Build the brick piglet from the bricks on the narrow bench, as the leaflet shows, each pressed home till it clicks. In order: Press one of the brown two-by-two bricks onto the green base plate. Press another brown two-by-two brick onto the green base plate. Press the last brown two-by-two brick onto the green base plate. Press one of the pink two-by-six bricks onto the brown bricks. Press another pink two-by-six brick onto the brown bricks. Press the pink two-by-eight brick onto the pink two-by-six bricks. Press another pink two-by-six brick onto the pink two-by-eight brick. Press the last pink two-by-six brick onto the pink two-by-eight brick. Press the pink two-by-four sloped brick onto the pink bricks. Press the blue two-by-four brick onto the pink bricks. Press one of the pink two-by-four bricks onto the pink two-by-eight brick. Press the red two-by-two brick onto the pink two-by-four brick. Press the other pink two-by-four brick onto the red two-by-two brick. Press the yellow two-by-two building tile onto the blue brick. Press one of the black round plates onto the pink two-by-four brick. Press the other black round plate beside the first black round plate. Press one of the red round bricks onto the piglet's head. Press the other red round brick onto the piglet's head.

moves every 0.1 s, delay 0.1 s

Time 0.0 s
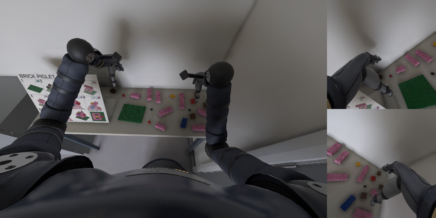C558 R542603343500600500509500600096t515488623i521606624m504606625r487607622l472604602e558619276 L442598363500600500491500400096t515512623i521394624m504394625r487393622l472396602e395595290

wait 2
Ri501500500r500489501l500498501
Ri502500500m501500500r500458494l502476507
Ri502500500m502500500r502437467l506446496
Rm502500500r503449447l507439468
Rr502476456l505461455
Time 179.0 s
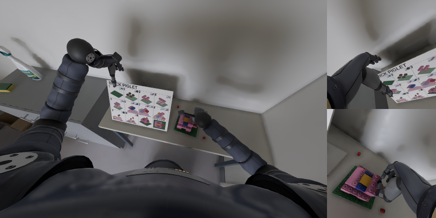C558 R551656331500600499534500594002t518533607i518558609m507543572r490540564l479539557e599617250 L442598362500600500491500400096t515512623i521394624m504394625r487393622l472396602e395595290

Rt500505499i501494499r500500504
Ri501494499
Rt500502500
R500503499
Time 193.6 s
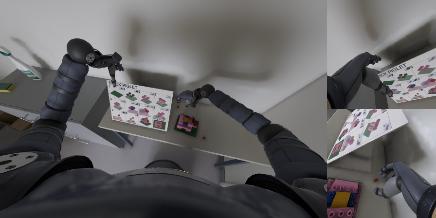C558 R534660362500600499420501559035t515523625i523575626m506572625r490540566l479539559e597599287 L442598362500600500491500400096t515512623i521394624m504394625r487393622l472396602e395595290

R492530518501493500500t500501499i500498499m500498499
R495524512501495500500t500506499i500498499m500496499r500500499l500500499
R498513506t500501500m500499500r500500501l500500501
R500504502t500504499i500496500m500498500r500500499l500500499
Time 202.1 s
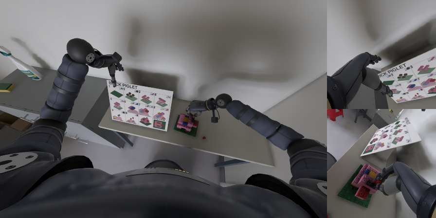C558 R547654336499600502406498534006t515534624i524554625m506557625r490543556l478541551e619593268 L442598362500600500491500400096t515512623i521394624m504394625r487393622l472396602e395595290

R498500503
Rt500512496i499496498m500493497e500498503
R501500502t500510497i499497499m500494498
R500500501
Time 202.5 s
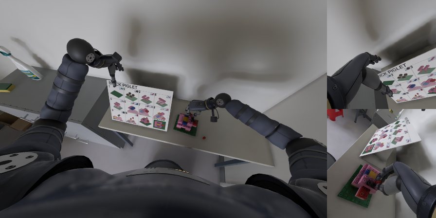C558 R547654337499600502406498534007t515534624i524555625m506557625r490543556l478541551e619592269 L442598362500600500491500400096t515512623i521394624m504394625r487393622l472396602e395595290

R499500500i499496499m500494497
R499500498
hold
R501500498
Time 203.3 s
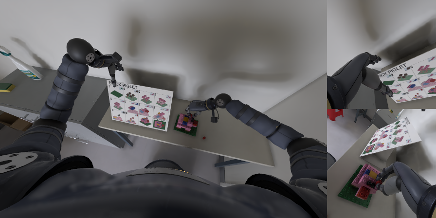C558 R547654336498600503406498534007t514534624i524555625m506558625r490543556l478541551e619592268 L442598362500600500491500400096t515512623i521394624m504394625r487393622l472396602e395595290

R500500502
R499500501
R499500499
hold
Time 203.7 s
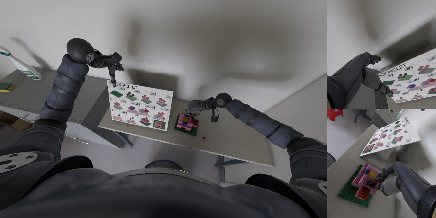C558 R547654337499600503406498534007t514534624i524555625m506558625r490543556l478541551e619592268 L442598362500600500491500400096t515512623i521394624m504394625r487393622l472396602e395595290

hold
hold
R500501501t501513496i498495498m500492496
R500502501i498494498
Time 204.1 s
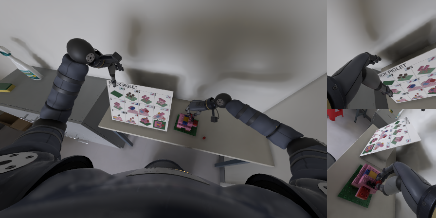C558 R547654337498600502406498534007t514534624i523555625m507557625r490543556l478541551e619592269 L442598362500600500491500400096t515512623i521394624m504394625r487393622l472396602e395595290

R500505501t501515495m499491496
R500508500t501517494i499493497
R500507500t501519493i499492496m499490495
Rt502520493
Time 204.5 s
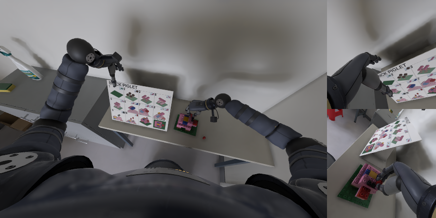C558 R547655337498600503406497535005t514534624i524553624m506557624r490543556l478541551e619593269 L442598363500600500491500400096t515512623i521394624m504394625r487393622l472396602e395595290

Ri498493497m500490495
hold
Rt501515495i498495498m500493497
R500503500t500505499i500498499m500497499
R500500500t500499500i501500500m500501500
Rt500498500i501502500m500502500
Rt500497500i500503500m500503500
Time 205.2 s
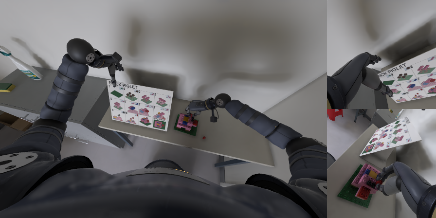C558 R547654337499600502406498534009t514532624i525555625m506558625r490543556l478541551e619592268 L442598362500600500491500400096t515512623i521394624m504394625r487393622l472396602e395595290

Rt500496500i500504500m500504500
Rt500495500i500509500m500506500r500498504l500500503
R500499500t501498500r500499504l500499503
R500497500i499506501r500498507l501498506
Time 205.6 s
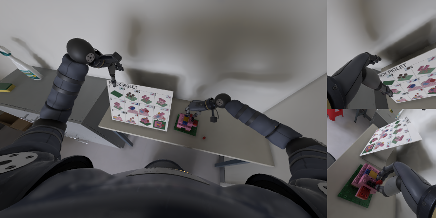C558 R547655337499600502406498534019t514528624i525562625m506563625r490542558l478541552e619592269 L442598362500600500491500400096t515512623i521394624m504394625r487393622l472396602e395595290

R500486500r500499504l500499503
R502476498t500497500i499503500m500503500r500500504
R510481488t500497500i500503500r500500502l500500502
R518495477500499500500r500500502
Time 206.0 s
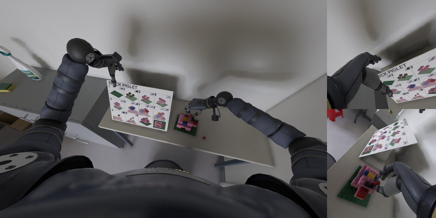C558 R548647335499600503406498534026t515526624i523567625m506567625r490541564l478540556e622589267 L442598362500600500491500400096t515512623i521394624m504394625r487393622l472396602e395595290

R525509468499498500500r500500502
R529518465499498500500l501500502
R530527463499498500500r500499501
R529532463499497500500
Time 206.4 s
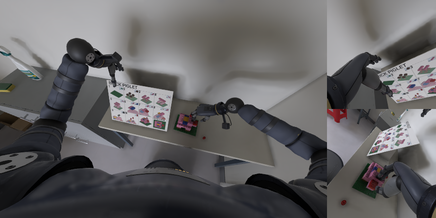C558 R558653322499600502405498532027t515525624i524568625m506568625r490541565l478539559e629584254 L442598362500600500491500400096t515512623i521394624m504394625r487393622l472396602e395595290

R526534468499497499500
R521533474499498499500
R515529481499498499500
R510523488
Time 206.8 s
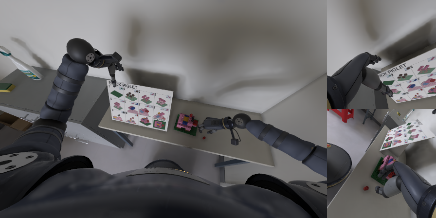C558 R569668309500600501404499528028t515525624i524568625m506568625r490540566l479540559e632583246 L442598362500600500491500400096t515512623i521394624m504394625r487393622l472396602e395595290

R505513494
R501505498
hold
hold
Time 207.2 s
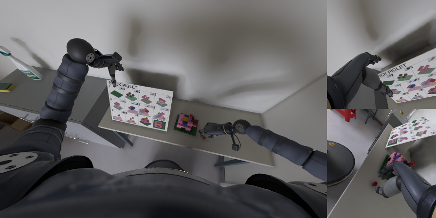C558 R571672307500600500404500528028t515525624i524568625m506568625r490540566l479540559e631584245 L442598362500600500491500400096t515512623i521394624m504394625r487393622l472396602e395595290

hold
R500507500
R500515499t500503500i500497500m500498500
R500517499t500504500i500498500m500499500
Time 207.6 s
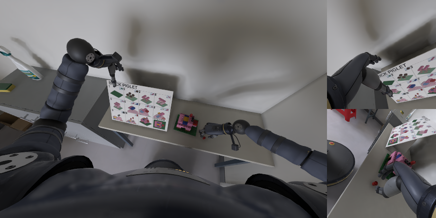C558 R571676307500600500404500528025t515527624i524567625m506567625r490540566l479540559e630586246 L442598362500600500491500400096t515512623i521394624m504394625r487393622l472396602e395595290

R500515500t500503500i500497500m500498500e496506504
R500510500t500504500i500495500m500496500
R500505500t500504500
Rt500504500i500495500m500496500
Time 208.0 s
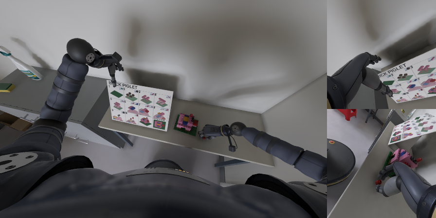C558 R571680307500600500404500528017t515531624i524563625m506564625r490540566l479540559e629588247 L442598362500600500491500400096t515512623i521394624m504394625r487393622l472396602e395595290

Rt500504500i500495500m500496500
Rt500504500i500495500m500496500
Rt500504500i500495500m500496500
Rt500499500i500499500m500496500
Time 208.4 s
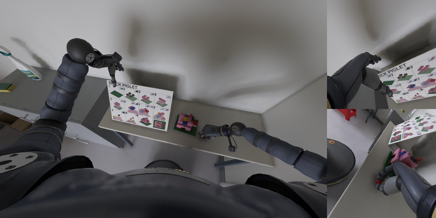C558 R571680307500600500404500528010t515533625i524558626m506559625r490540566l479540559e629588247 L442598362500600500491500400096t515512623i521394624m504394625r487393622l472396602e395595290

Rt500503499i499498499m500499500
Rt501509497i499496498m500498498r500500499l500500499
Rt501513496i499495498m500498498r500500497l500500497
R500499500t501511497m500497498l501500497
R500492500i499495498m500496498r500500497
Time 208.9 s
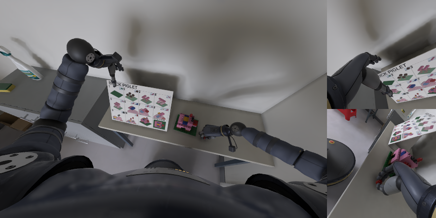C558 R571679307500600500404500528008t515535624i524558625m506560625r490540563l479540557e629588247 L442598362500600500491500400096t515512623i521394624m504394625r487393622l472396602e395595290

R499482500i499494498r500500497l501501498
R497472502m499495498l500500498
R494464504r500500497l500500498
R488458508500501501500t502510496r500501497l500500498
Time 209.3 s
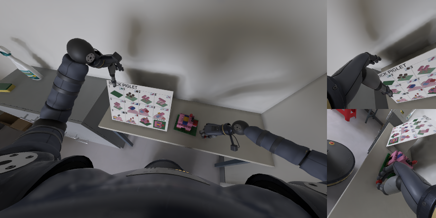C558 R569668308500600500404500528007t515535624i524557625m506559624r490540560l479540555e632583246 L442598362500600500491500400096t515512623i521394624m504394625r487393622l472396602e395595290

R481456513l500501498
R471458519500501501500t502511496r500501498l500501498
R463463524501502501500t501510497m500495498r500501498l500501498
R461473526t501511497i498494498
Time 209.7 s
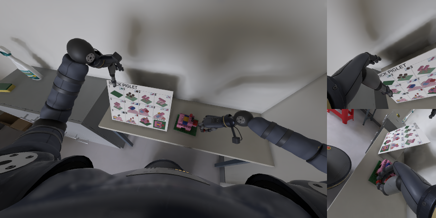C558 R558651315499600501405498530007t515536623i524557625m506559624r490541557l478541552e631582252 L442598362500600500491500400096t515512623i521394624m504394625r487393622l472396602e395595290

R463483525r500501499l500501499
R469493521500501501500m500494498r500501499
R476500516
R487501508501501500500i499493498r499501499
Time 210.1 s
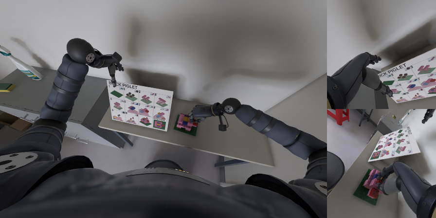C558 R546646324498600501405498531007t515536624i524557625m506559625r490542556l478542551e624589262 L442598362500600500491500400096t515512623i521394624m504394625r487393622l472396602e395595289

R496500503t501512496
hold
hold
hold
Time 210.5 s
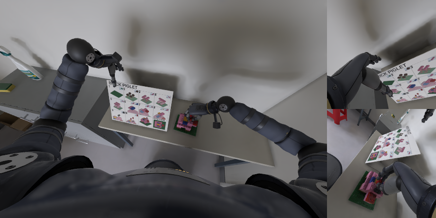C558 R543647325498600502405498532006t515536624i524556625m506559625r489543556l478542551e623590264 L442598362500600500491500400096t515512623i521394624m504394625r487393622l472396602e395595290

R500508499
R501514499
R501514499
R500510500
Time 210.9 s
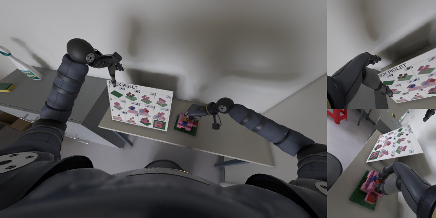C558 R544650325498600502405498532006t515536624i524556625m506559625r489543556l478542551e622591263 L442598362500600500491500400096t515512623i521394624m504394625r487393622l472396602e395595290

R500507500
R500504500
R500503500
R500503499
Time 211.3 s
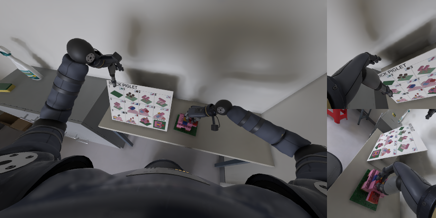C558 R544653325498600502405498532006t515536624i524556625m506559625r489543556l478542551e622592263 L442598362500600500491500400096t515512623i521394624m504394625r487393622l472396602e395595290

hold
hold
hold
Rt502516494i498491496m500492496
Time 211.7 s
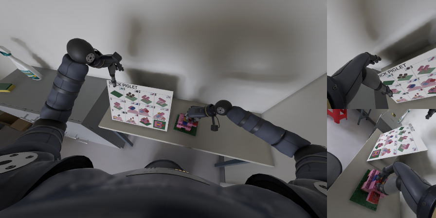C558 R543653325498600503405497532006t515536624i524556625m506559625r489543556l478542551e622592263 L442598362500600500491500400096t515512623i521394624m504394625r487393622l472396602e395595290

R499503499t502517494m500491496
R500506499
R500508498t502518494
R500508498
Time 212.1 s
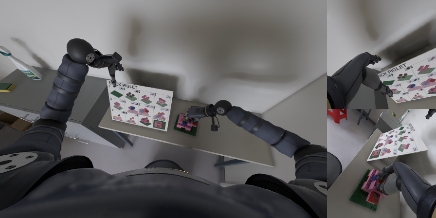C558 R543654326498600503405497532005t514536624i524555624m506558624r489543556l478542551e622592263 L442598362500600500491500400096t515512623i521394624m504394625r487393622l472396602e395595290

hold
hold
R500504499500500500500t504517494i498494498m500492496
R500499501t504515494i498494498
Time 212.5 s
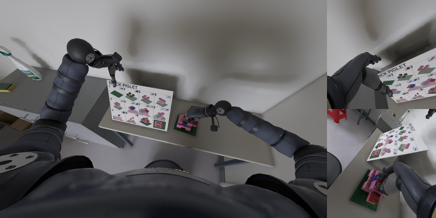C558 R543655325498600503405497532005t514536624i524554624m506559624r489543556l478542551e622593262 L442598362500600500491500400096t515512623i521394624m504394625r487393622l472396602e395595290

R500499501
Rt503514496i498494498m500492497
Rt503513496
hold
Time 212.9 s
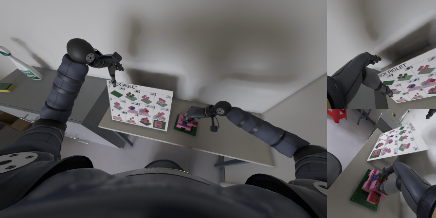C558 R543654325498600503405497532006t514536624i524555625m506559625r489543556l478542551e622593262 L442598362500600500491500400096t515512623i521394624m504394625r487393622l472396602e395595290

R500499500i498494498
Rm500493497
R499499501t502513496
R498499501
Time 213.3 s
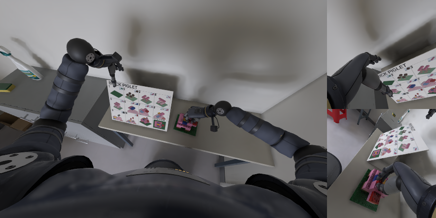C558 R543654325498600503405497532006t515536624i524556625m506559625r489543556l478542551e622593262 L442598362500600500491500400096t515512623i521394624m504394625r487393622l472396602e395595290

R497500501t503512496
R497500501
R499499501
R501499501
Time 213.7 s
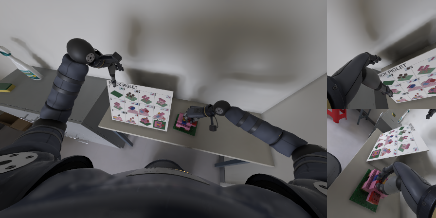C558 R542654326498600503405497532006t515536624i524556625m506559625r489543556l478542551e621593263 L442598362500600500491500400096t515512623i521394624m504394625r487393622l472396602e395595290

R500499500
R499500499
R498500498e501497502
R499499498
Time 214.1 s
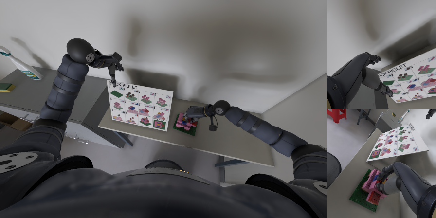C558 R542654326498600503405497532006t515536624i524556625m506559625r489543556l478542551e621593263 L442598362500600500491500400096t515512623i521394624m504394625r487393622l472396602e395595290

R501499498
R502500499
R502500500
R502500501
